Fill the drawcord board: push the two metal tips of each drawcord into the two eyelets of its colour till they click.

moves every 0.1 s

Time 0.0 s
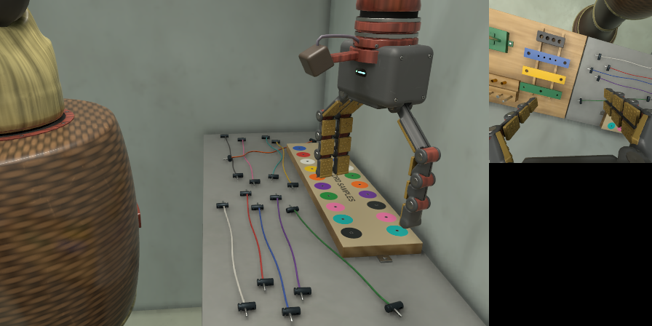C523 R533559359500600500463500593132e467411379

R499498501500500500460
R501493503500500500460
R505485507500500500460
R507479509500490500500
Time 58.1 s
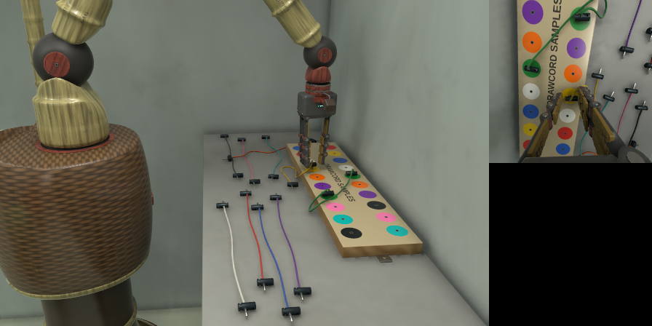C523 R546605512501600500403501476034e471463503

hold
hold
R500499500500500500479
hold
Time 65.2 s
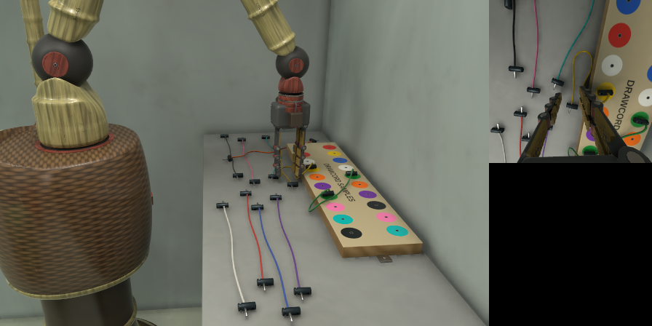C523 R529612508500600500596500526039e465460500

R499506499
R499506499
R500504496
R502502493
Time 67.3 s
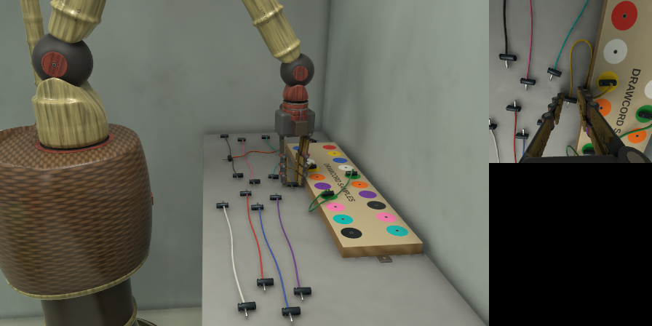C523 R531615502500600500596500526029e467462497

R499498498510500503500
R500498496515500504500
R500497496516500504500
R500495497514500503500
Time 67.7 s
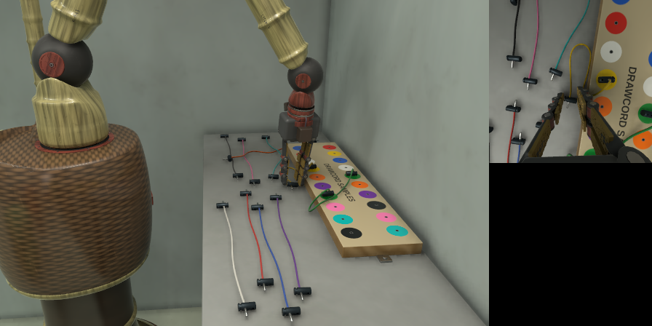C523 R531614501495598519596500526029e469464491

R500490499510500502500
R499483500505500502500
R499474500502500501500
R499475500
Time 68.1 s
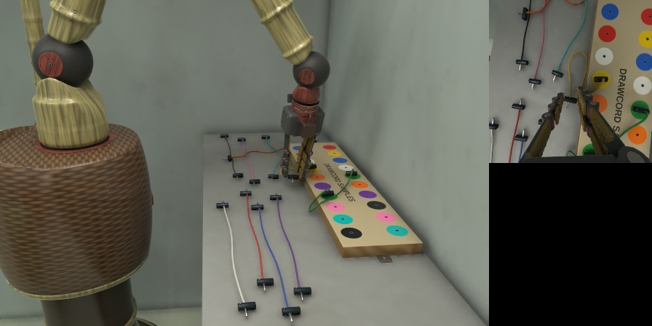C523 R531607500493596526596500526029e468462487

R499485500501500500500
hold
hold
R499499501
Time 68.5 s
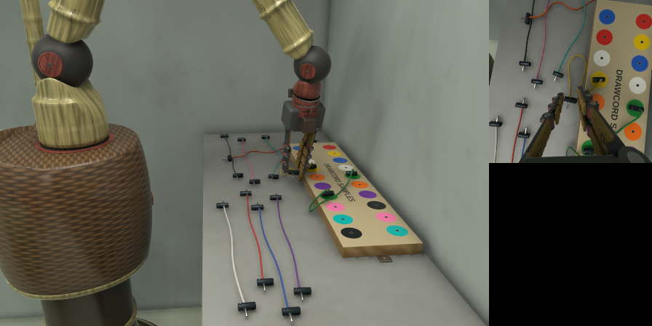C523 R531606500493596527597500526029e467460487

hold
hold
R498498501
R498498501
hold
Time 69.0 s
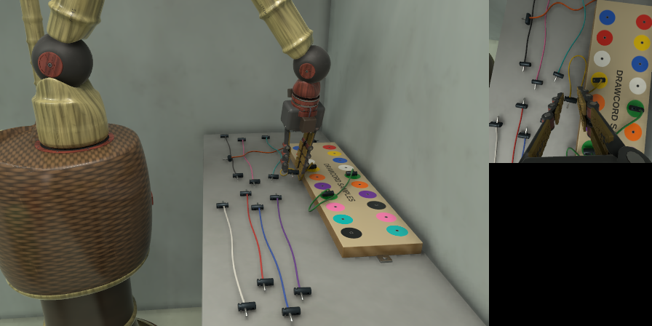C523 R531605500493596527597500526029e466460487

hold
R500504498498500500500
R500511497495500499500
R498516500486500496500
R497516504479500493500
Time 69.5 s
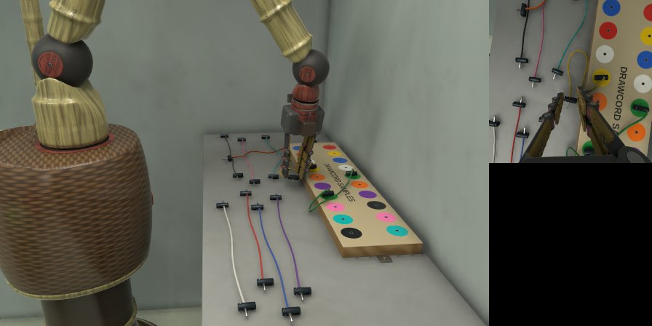C523 R531610499494598519597501526029e467461489

R497512508481500494500
R498509508488500496511
R499505504495500498500
hold
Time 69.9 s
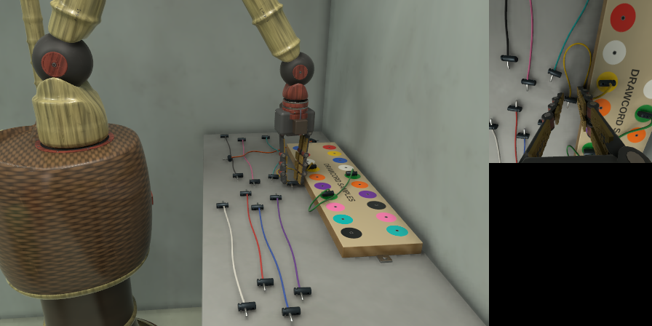C523 R530614502500600500597500526029e467462498

hold
R499498499
hold
hold
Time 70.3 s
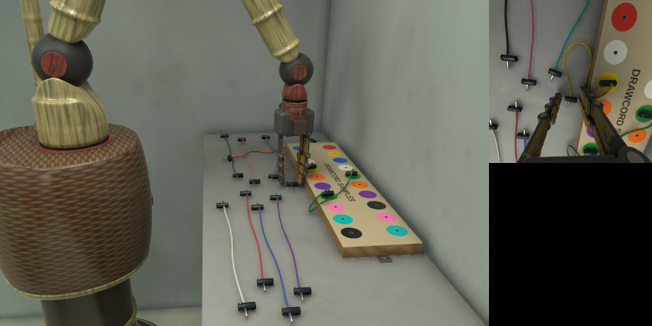C523 R530614502500600500597500526040e467462498

hold
hold
R500492500
R500484500
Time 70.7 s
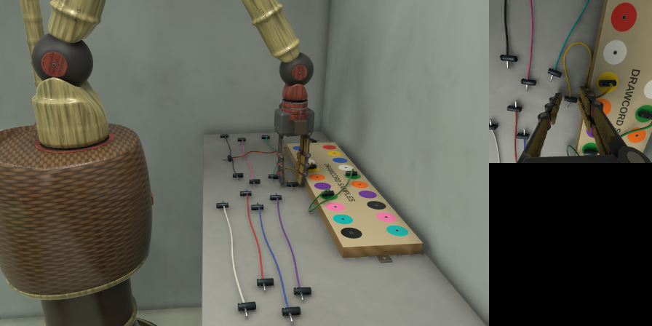C523 R530614502500600500597500526039e467461498

R500473499
R499469498
R499475496
R500487496
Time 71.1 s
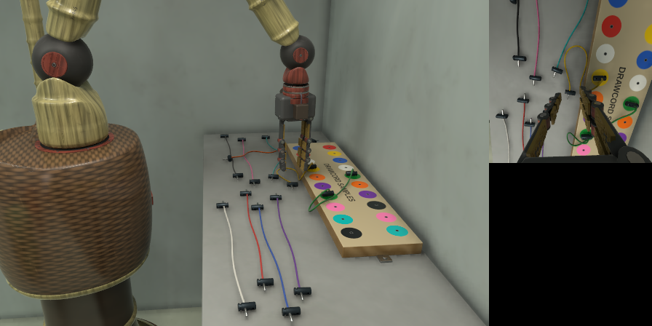C523 R531604501501600500597499526040e461456497

R500495497
hold
hold
hold
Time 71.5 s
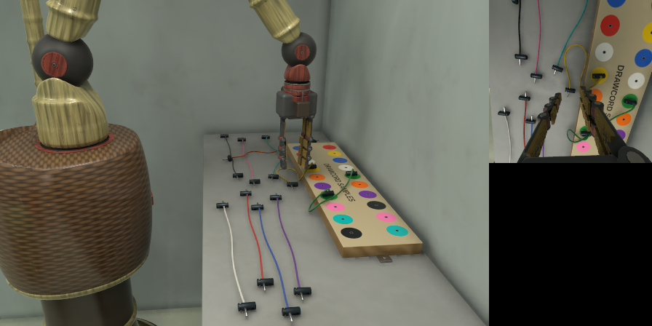C523 R531603501500600500597500526040e461455496

hold
R499499500
hold
R500500499
hold
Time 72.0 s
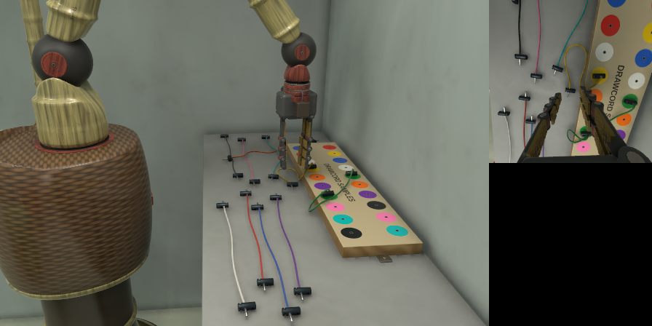C523 R531603500500600500597500526040e461455496

hold
hold
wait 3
R497510503500512500500
R495520506500523500500
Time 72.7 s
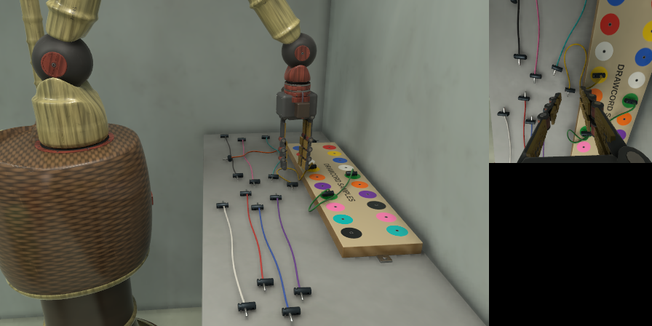C523 R531604501500600500598500521040e462456496

R495522505500520500500
R498514502
R498509500
R498507500
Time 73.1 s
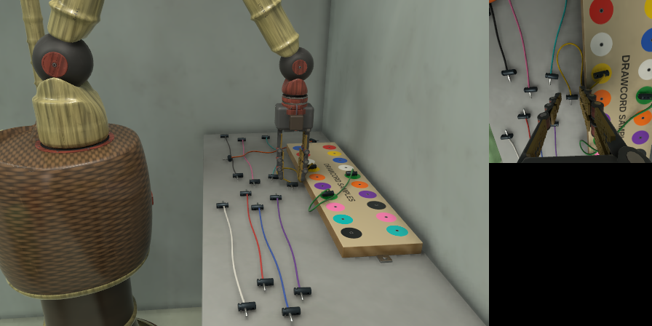C523 R530612502500600500600500504040e465460497

R501507500
R503507500
R503505500
hold
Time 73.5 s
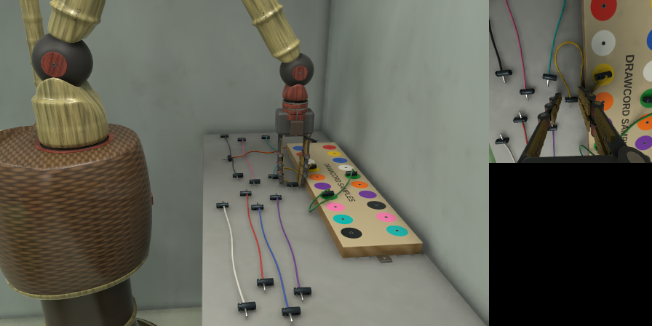C523 R531615502500600500600500504039e467462498

hold
hold
R499499500500500500486
hold
hold
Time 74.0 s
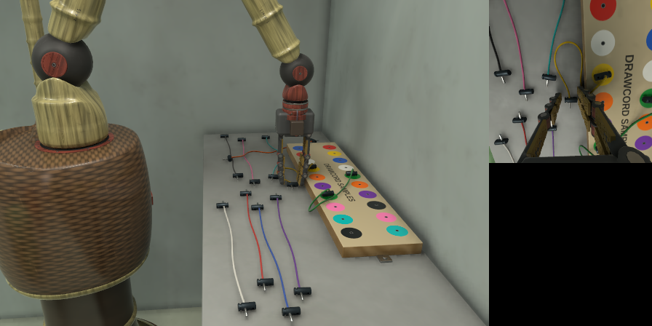C523 R531615502500600500600500504038e467462498

hold
hold
hold
R498498499504500500500
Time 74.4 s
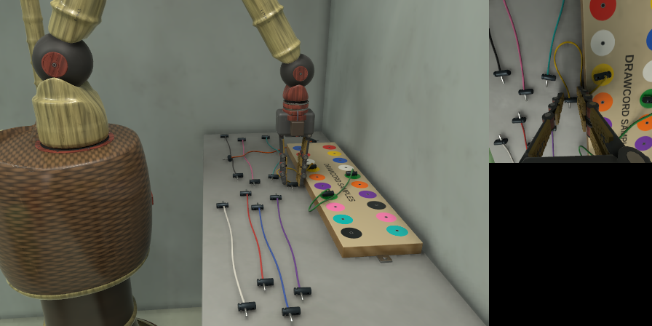C523 R531615502500600500600500504028e468462498

R498498497511500501500
R499497496515500501500
R500497496516500501500
R500494497514500500500
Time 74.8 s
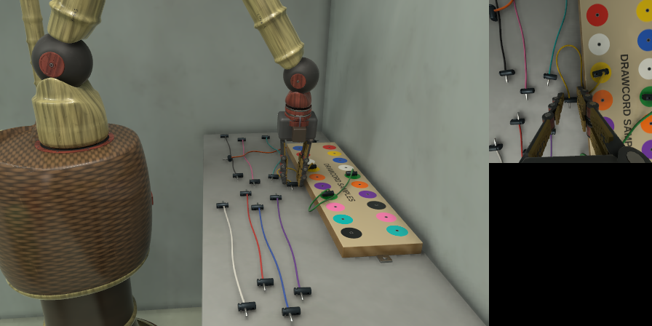C523 R531614501499598520600500504028e468463491

R499490498510500500500
R499483500506500500500
R499475500
R499475500501500500500
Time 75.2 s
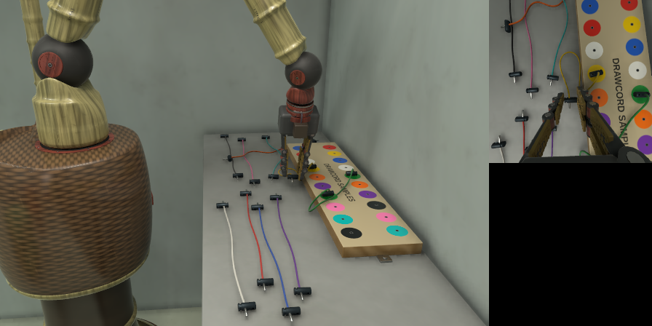C523 R531607500500596527600499504028e465461487

R499485500
hold
hold
hold
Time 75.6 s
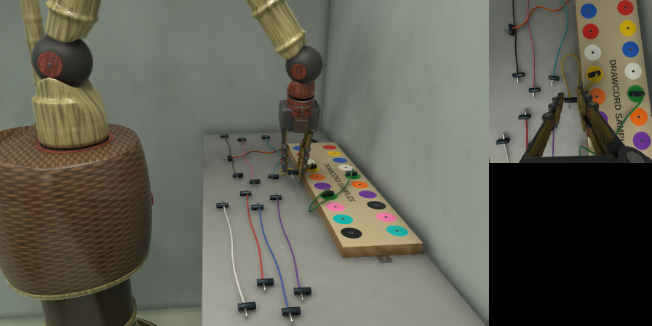C523 R531606500499596527600500504028e464459487

hold
R498486500
R498472500500499500500
R499451500500490500500
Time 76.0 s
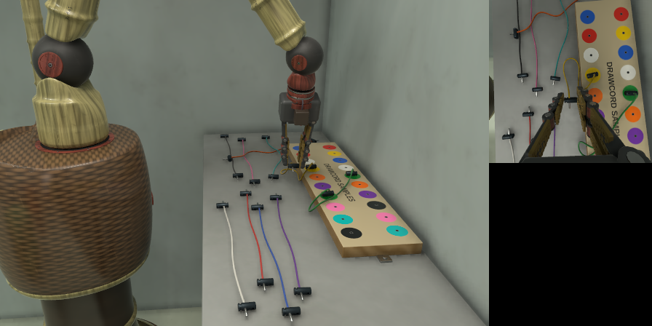C523 R531599500499596527600500505028e461456487

R498439499500479500500
R499431495500470500500
R498433489500465500500
R496445474500463500500
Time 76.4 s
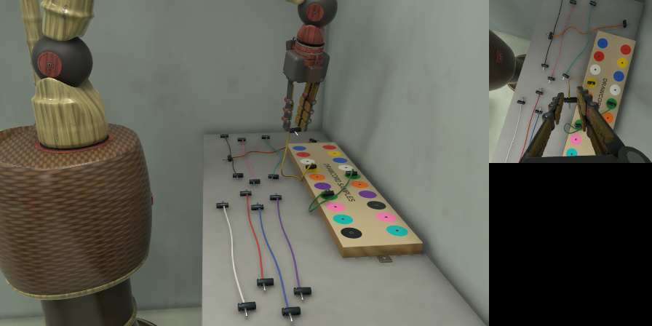C523 R530573497489596524589499545028e452448488

R495460459500462500500
R493482444500460500500
R493500439499457499500
R494514450499462499500
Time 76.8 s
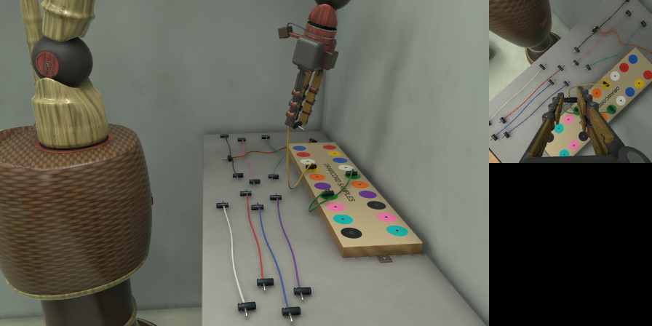C523 R527568476480597515552498585028e452447482

R496520471499468499500
R498525504498467498500
R501528532497461498500
R509529551497454497500
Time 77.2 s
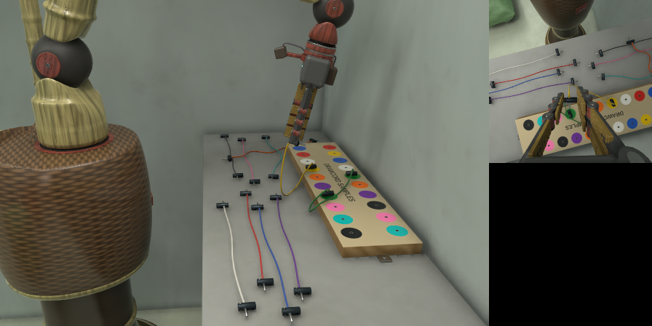C523 R528578479477597502506499600028e457451485

R518530556497450498500
R531530550497449499500
R542530542496450500500
R547527540494452502500
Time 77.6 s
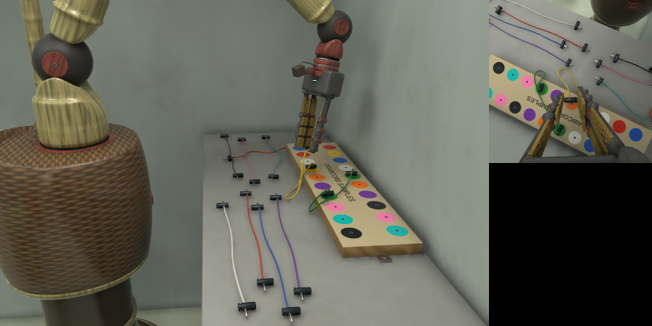C523 R542590498483597482440504580028e468460499

R543524544491454505500
R529518553485458508500
R515512559480463508500
R503507561475468507500
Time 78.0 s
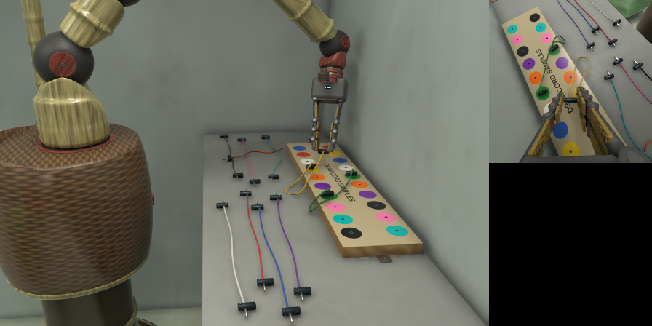C523 R554598520489588453406506534028e479476520

R500505557473473506500
R506506550475477503500
R515508541480480501500
R524508526487484500500
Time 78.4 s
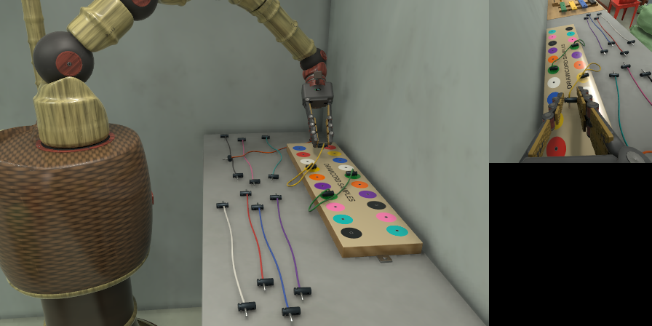C523 R558601540504568427400507501028e480493543

R528507513492489499500
R525504503496494499500
R517502499
R508500498
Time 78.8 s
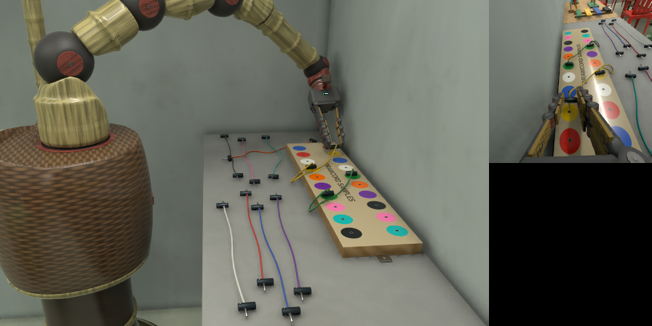C523 R567603542510564423400506493028e483503548

R502499498501500499500
hold
hold
hold
hold
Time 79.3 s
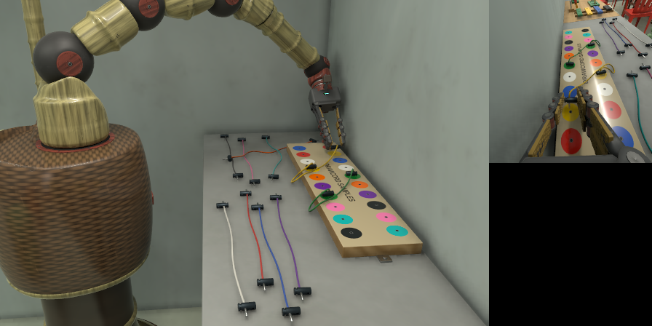C523 R567603542510564424401507493028e483503547

hold
R500498497
hold
hold
hold
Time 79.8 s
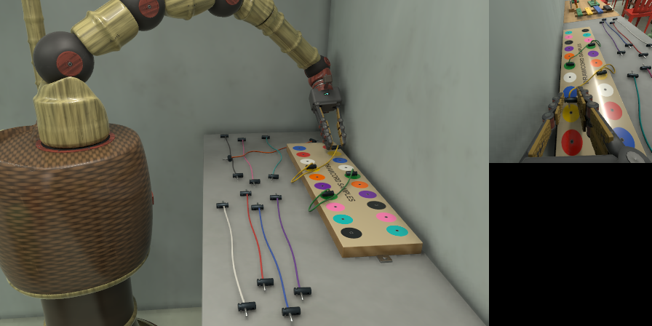C523 R567603542510564424401507493028e483503547

hold
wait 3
R498498502
R498499505
R498501506
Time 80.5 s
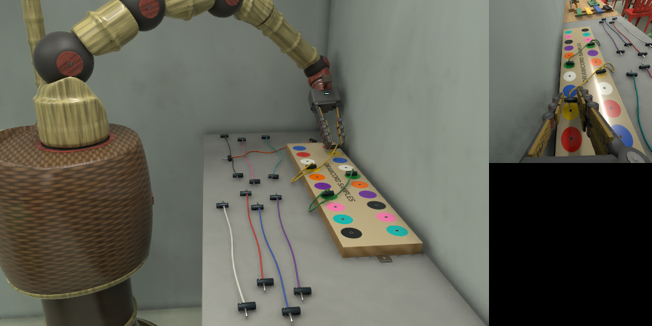C523 R567603543510564424401507493028e483504548

R498503503
R499503499
R499503497
R499503497
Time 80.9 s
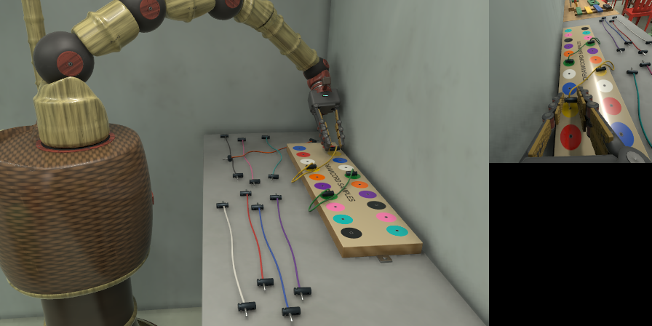C523 R567605544510564424401507493028e483505548

R499503499
hold
R500500499
hold
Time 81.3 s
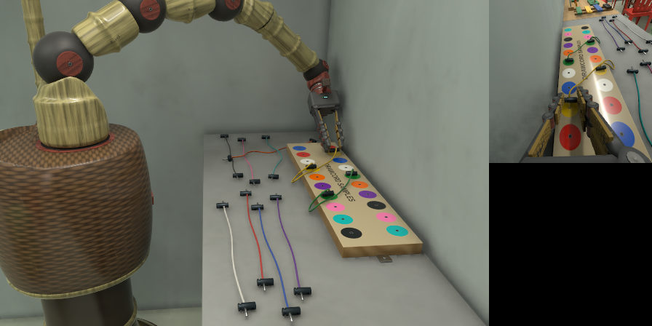C523 R567606544510564424401507493028e483506549

hold
R500500500503500500500
R501500501506499500500
R501500503510499501500
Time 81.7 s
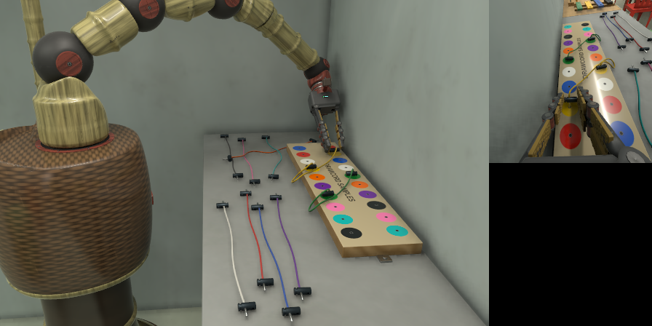C523 R567606544510567427401507493029e483505548

R500500503513499501500
R500500503517499501500
R500500501520499501500
R500500499523499501500
